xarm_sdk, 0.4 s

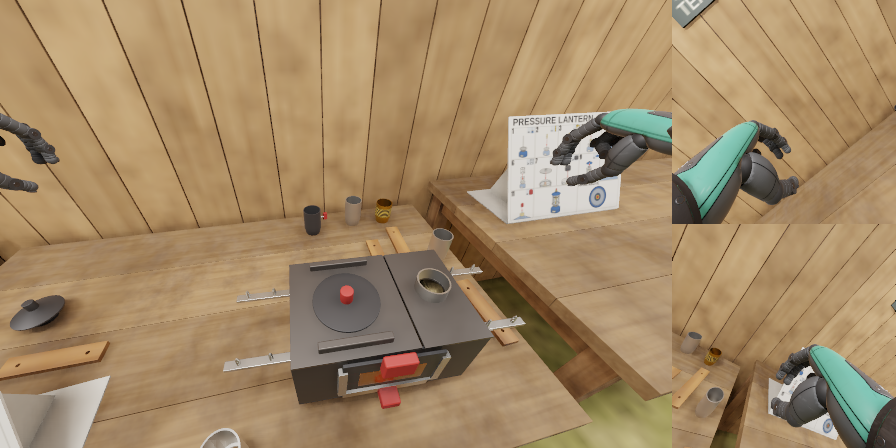R 563 -415 366, 46 2 -89, 89 1 46, 26, tips 14 26 124, 24 67 126, 7 67 125, -10 40 66, -21 39 60. L 559 420 375, 47 0 -88, -88 0 -47, 34, tips 15 -22 124, 24 -72 126, 6 -71 125, -10 -40 66, -21 -39 60. Base. Head -3 23. Camera 207 -5 536, 79 -5 -61, -5 -100 1
right.set_servo_cartesian([562.9, -415.2, 366.5, 152.4, -0.6, 90.9])
right.set_gripper_position(229)
right.move_thumb(14.5, 26.3, 123.9)
right.move_index(23.9, 67.2, 125.5)
right.move_middle(6.5, 67.1, 125.2)
right.move_ring(-10.0, 40.2, 65.9)
right.move_little(-21.2, 38.6, 59.5)
left.set_servo_cartesian([558.9, 420.2, 375.1, -151.8, -0.3, -89.9])
left.set_gripper_position(304)
left.move_thumb(15.2, -22.0, 124.4)
left.move_index(23.6, -71.6, 125.5)
left.move_middle(5.8, -71.2, 125.2)
left.move_ring(-9.7, -40.5, 66.3)
left.move_little(-21.3, -39.3, 59.6)
base.move(0.0, 0.0, 0.0)
head.move(-2.9, 23.0)

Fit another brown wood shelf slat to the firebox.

right.set_servo_cartesian([562.7, -415.0, 367.2, 152.4, -0.5, 90.8])
right.set_gripper_position(233)
right.move_thumb(14.6, 25.9, 124.1)
right.move_middle(6.5, 66.9, 125.1)
right.move_ring(-10.1, 40.3, 66.1)
right.move_little(-21.1, 38.7, 58.6)
left.set_servo_cartesian([558.4, 420.6, 375.3, -151.8, -0.4, -89.9])
left.set_gripper_position(306)
left.move_thumb(15.3, -22.1, 124.4)
left.move_index(23.6, -70.8, 125.7)
left.move_ring(-9.7, -40.5, 66.4)
left.move_little(-21.1, -39.3, 59.7)
base.move(-5.2, 32.0, 11.9)
